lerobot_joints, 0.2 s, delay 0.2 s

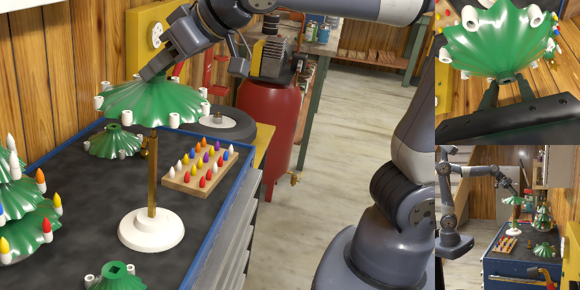R joints -37 5 82 -26 55 39, 486 222 314, 70 8 -71, -11 99 1, 37. Torso joints 524. Base. Camera 89 762 529, 40 -79 -46, -87 -49 9
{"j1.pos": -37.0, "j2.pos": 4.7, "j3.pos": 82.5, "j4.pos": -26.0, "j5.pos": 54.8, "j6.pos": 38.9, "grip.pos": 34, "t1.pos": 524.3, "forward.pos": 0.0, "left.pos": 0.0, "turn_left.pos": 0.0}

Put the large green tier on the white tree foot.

{"j1.pos": -41.8, "j2.pos": 4.6, "j3.pos": 86.6, "j4.pos": -30.4, "j5.pos": 53.3, "j6.pos": 46.4, "grip.pos": 26, "t1.pos": 524.5, "forward.pos": -0.1, "left.pos": -0.3, "turn_left.pos": 0.0}
